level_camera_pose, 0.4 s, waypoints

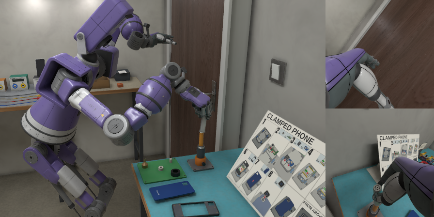R 163 448 1123, 23 94 24, 80 -4 -60, 8, tips 15 30 124, 15 62 126, 6 44 67, -10 41 60. L 51 218 1601, 97 22 14, 12 10 -99, 96, tips 15 12 123, 21 -106 124, 4 -106 125, -13 -107 122. Base. Camera 664, 0 35 94, 100 0 0
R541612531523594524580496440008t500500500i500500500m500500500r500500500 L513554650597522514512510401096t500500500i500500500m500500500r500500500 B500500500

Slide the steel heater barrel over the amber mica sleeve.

R540613531523594524580496440000t500505499i501494499m500501500
